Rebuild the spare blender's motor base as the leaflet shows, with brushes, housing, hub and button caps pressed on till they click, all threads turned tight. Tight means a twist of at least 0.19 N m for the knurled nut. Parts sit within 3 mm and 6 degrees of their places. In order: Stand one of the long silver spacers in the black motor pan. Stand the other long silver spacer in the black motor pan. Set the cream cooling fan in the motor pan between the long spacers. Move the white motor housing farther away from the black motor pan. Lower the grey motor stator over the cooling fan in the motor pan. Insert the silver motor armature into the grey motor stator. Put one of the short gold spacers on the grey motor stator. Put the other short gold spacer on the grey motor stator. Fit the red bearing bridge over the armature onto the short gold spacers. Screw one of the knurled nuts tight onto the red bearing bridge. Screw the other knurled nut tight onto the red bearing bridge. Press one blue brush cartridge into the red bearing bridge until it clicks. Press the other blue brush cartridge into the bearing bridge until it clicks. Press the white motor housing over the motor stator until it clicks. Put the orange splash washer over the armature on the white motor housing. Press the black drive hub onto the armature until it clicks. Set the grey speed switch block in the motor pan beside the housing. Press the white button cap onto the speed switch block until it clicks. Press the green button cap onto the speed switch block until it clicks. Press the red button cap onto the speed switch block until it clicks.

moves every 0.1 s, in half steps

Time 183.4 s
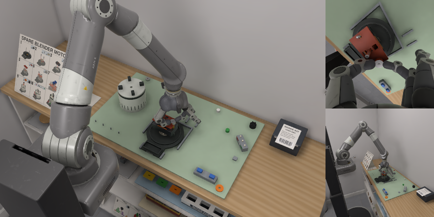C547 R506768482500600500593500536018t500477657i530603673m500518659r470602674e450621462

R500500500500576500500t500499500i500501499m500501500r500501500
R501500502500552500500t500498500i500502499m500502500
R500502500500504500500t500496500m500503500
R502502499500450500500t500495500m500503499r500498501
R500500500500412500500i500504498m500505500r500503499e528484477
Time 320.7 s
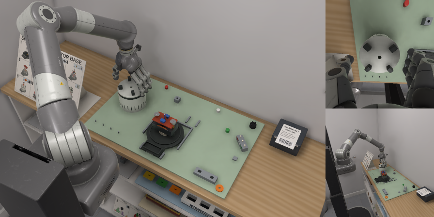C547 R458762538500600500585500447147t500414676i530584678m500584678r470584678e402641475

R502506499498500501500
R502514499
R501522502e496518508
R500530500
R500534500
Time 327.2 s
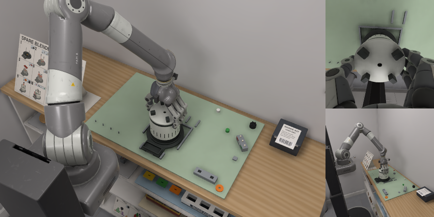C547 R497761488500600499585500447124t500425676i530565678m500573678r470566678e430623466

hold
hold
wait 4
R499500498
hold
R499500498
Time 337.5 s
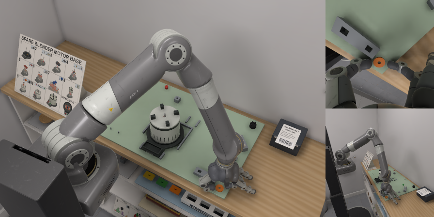C547 R550795419500600500600500507037t500469658i530625657m500529660r470622660e503641439

hold
Rt500504500m500495500
Rm500496500
Rm500496500
Rt500503500m500496500
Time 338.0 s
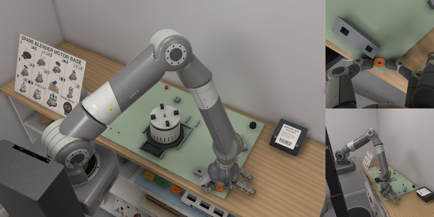C547 R550795419500600500600500507027t500473658i530625657m500523659r470621660e503642439

Rt500503500m500496500
Rt500504500m500496500
Rt500499500m500500501
Rt500501499i500497502m500497499r500502498
Rt500502499i500493506m500496498r500499501
Ri500493506r500496503
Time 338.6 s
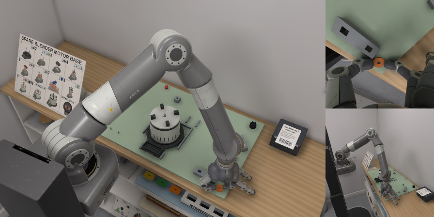C547 R550795419500600500600500507024t500473657i530622659m500520659r470620661e503642439

Rt500504499i500492506m500496499r500495504
Ri500492506
Ri500492506r500494504
Ri500492505m500495498
R501502502t500504499i500492505r500494504
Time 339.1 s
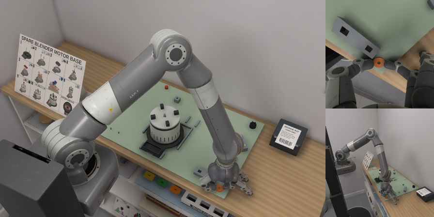C547 R550795419500600500600500507024t500473657i530608669m500520659r470611668e503642439

R501496502i500492505r500492505
R501486502i500492505r500492505
R498468501500498500500i500492504m500494498r500493504
R495452504500494500500i500495502r500494503
R482442521500484500500i500497501
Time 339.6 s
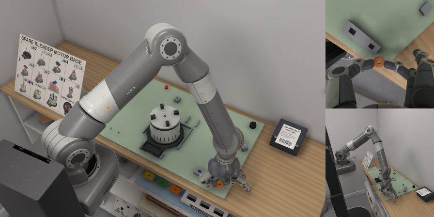C547 R550789420500600500600500509024t500474658i530598675m500520660r470602673e499637439

R467436544500476500500t500504498i500497501r500496502
R449434565500470500500r500496502
R438436580499468503500e417446530
R432442589499468503500e414452534
R429448592498468501500i500499501r500497501e415456525
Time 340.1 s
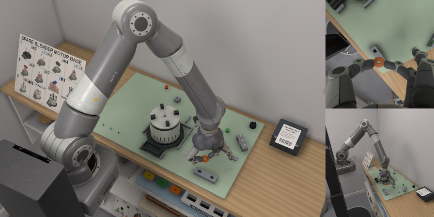C547 R534770441501600500592499539023t500474658i530595676m500520660r470597676e479621444

R429454592500468500500e418462520
R429456590501470502500
R428460593499470503500
R426464595499468503500
R429468596500468500500
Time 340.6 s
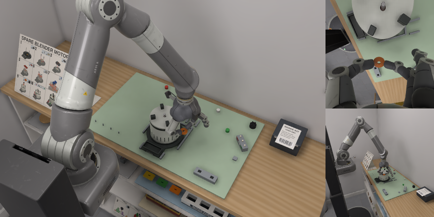C547 R516759463501600500578499562023t500474658i530595677m500520660r470594676e458612447

R428472595500468500500
R434480586501468502500
R443490576501470502500
R456504559501474502500
R468514541500476500500
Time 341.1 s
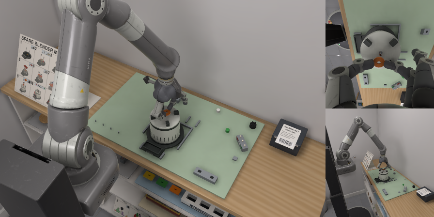C547 R498756486500600500555500583023t500474658i530595677m500520660r470594676e446610450

R484518521500484500500
R494516507
R500510500
hold
hold
hold
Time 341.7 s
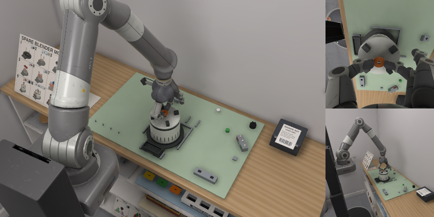C547 R497759488500600500551500586023t500474658i530595677m500520660r470594676e447612452

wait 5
R502502499
R502504499
R500506500
R500506500
R500506500
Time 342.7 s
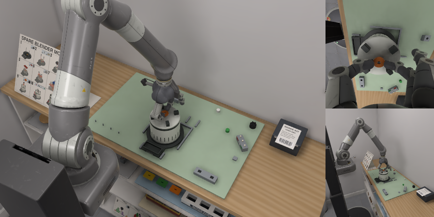C547 R497760488500600500551500586023t500474658i530595677m500520660r470594676e448613453

R500508500
R500510500
R498508501
R498508501
R500508500
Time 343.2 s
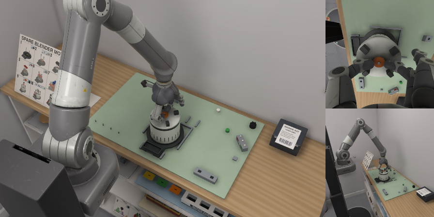C547 R497762488500600500551500586023t500474658i530595677m500520660r470594676e448614454

R502508499
R502508499
R500506500
hold
R500502500
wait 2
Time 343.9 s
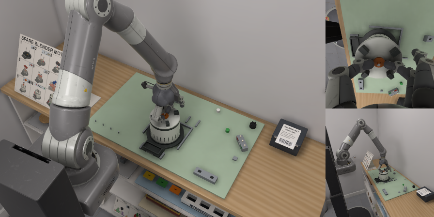C547 R497764488500600500551500586024t500474658i530595677m500520660r470594676e449615455

hold
Rt500502499m500497499
R499500498t500501500m500499500
Rt500498500m500502500
R500496500t500497500m500503500
R504484500500498500500t500495500m500505500
R515470499500494500500i500512493m500507500r500513494
R544462499499478498500i500519490r500517491
R577458500499462496500t500499500i500523486r500517490e521496488
